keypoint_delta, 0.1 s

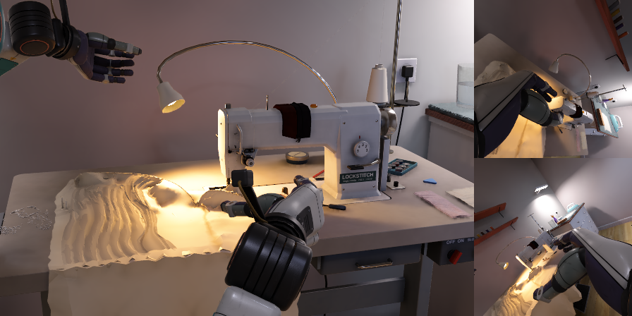R 42 287 771, -43 17 89, 88 -13 45, 93, tips 15 -10 122, 21 103 119, 4 105 123, -13 105 119, -28 101 98. L -211 148 1196, 92 16 34, 38 -41 -83, 32, tips 14 -26 124, 22 -75 124, 4 -70 122, -15 -76 123, -33 -75 107. Camera 532, 0 29 96, 100 -1 0

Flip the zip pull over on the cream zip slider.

R500501500 L500501500494506515507492486t501495498i499512499m501517493r502518497l505515499
